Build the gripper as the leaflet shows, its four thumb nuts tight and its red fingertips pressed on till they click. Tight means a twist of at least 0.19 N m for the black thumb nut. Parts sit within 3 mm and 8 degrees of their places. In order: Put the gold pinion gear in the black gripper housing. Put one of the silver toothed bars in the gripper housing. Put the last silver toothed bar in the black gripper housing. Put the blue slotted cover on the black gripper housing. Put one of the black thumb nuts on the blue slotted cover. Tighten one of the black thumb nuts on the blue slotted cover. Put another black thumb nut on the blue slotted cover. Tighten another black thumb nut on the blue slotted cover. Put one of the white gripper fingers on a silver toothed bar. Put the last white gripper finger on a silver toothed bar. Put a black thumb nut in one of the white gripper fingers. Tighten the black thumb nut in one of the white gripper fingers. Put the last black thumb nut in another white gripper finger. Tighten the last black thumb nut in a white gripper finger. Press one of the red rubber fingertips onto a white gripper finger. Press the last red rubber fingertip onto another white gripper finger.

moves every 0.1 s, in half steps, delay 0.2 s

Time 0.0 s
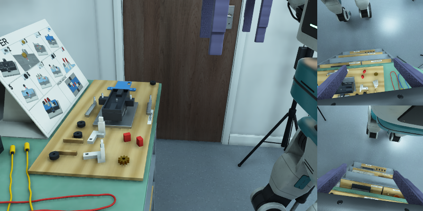C527 R574549470500600500499500400128e588487544 L530538400500600500499500400128e576484343

hold
B504500499
B515500495
B529500491
B542500488
B552499485
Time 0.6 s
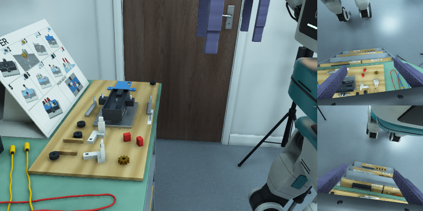C527 R571549470499600500498500400128e586487544 L526538401500600500498500400128e573484343

B557499483
B558499482
B555499483
B549499485
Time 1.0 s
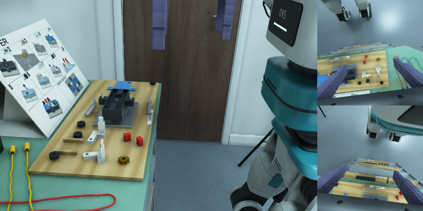C527 R548549475500600500494500400128e569487547 L500538408500600500494500400128e547484347

B539500489
B525500492
B511500496
hold
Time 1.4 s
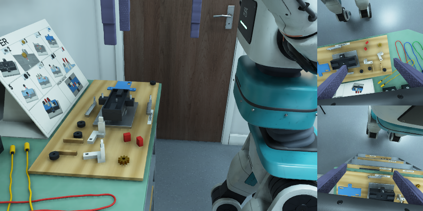C527 R529549479500600500489500401128e552487551 L478539414501600500489500401128e521484352

hold
hold
hold
hold
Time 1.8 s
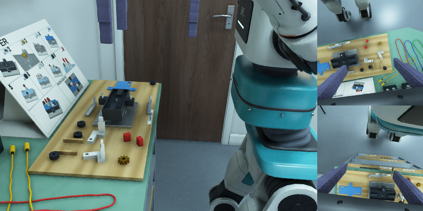C527 R529549479500600500489500401128e550487552 L478538415500600500489500401128e518484353

hold
R494500523 L506506477500500500460
R484502549 L513518454500502500460
R476508573 L516548444500504500460
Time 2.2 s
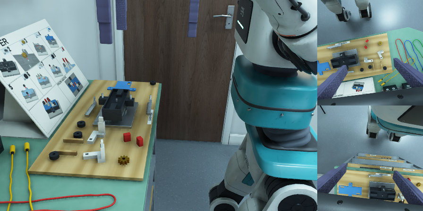C527 R529549480500600500489500401128e550487552 L478539414500600500489500401128e518484353

R471516591 L516580444500504500500
R472528590e547542546 L512604456499506498500e507542448
R475540576 L508618468499506498460e499542462
R482554557 L506622477500506500460e493546471
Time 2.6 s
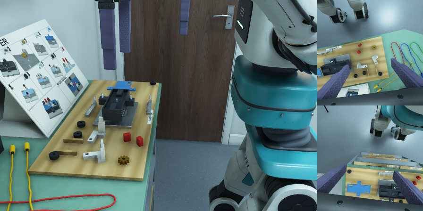C527 R523552497500600499489499401128e557495562 L481552402500600500486500401103e521490340

R487566539e518530520 L504624483500508500469e489548479
R493558522e513512508 L502624489500508500500e483546489
R498540508 L502624492500506500500e481546496
R499520503 L503616493500506500500e479544501
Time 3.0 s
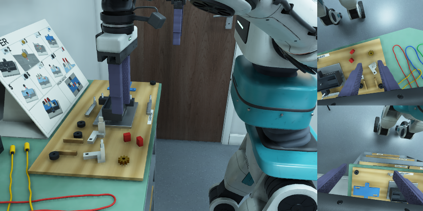C527 R519564508501600499489500401128e564503568 L482580398500600500481500402042e519500333

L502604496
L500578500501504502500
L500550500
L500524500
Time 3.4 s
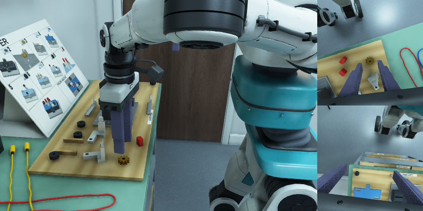C527 R519568509500600500489500401128e565505569 L483605397501600500477500403042e515510334

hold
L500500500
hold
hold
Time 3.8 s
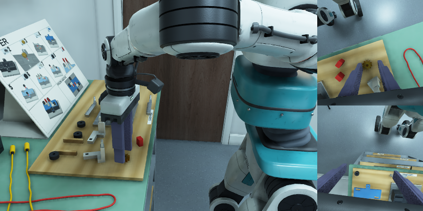C527 R519568509500600500489500401128e565505569 L483609397500600500476500403042e513514334

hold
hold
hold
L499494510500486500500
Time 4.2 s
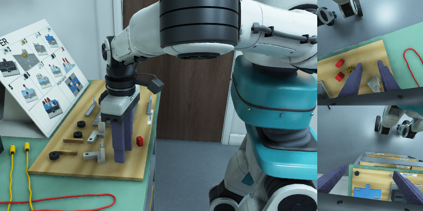C527 R519568509500600500489500401128e565505569 L483609397500600500476500403042e513514334

L500488519500468500500
R500500500 L500488526500448500500e489482524
L499494532500430500500
L498498537500418500500
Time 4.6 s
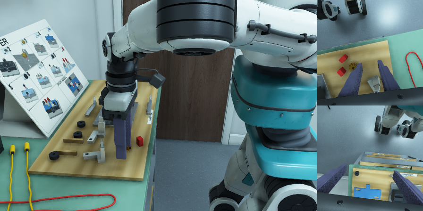C527 R519568509500600500489500401128e565504569 L483608400500600500493500400042e513513335

L501500538500410500500
L501502535500416500500
L499504532500428500500e486492530
L498508523501448502500e490492525
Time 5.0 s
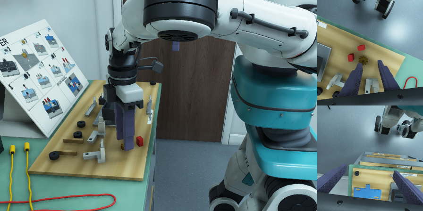C527 R519568509500600500489500401128e565504569 L483607408500600500554500416042e509510343

L500510514501466502500
L500506507500484500500
L499502503502496499500
L500500500
